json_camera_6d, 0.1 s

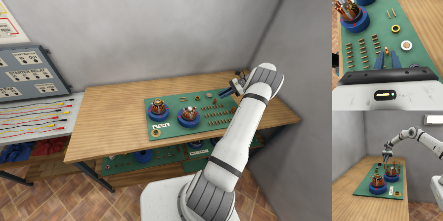R 358 -98 885, -73 46 51, 5 -71 70, 20. Base. Camera 680, 0 -67 -74
{"arm": {"position": [0.358, -0.098, 0.885], "rotation": [-0.687, -0.534, -0.493, 0.045, -0.708, 0.705], "gripper": 0.020}, "base": [0.000, 0.000, 0.000]}

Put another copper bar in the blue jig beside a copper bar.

{"arm": {"position": [0.355, -0.101, 0.882], "rotation": [-0.722, -0.629, -0.287, 0.260, -0.632, 0.730], "gripper": 0.020}, "base": [0.000, 0.000, 0.000]}
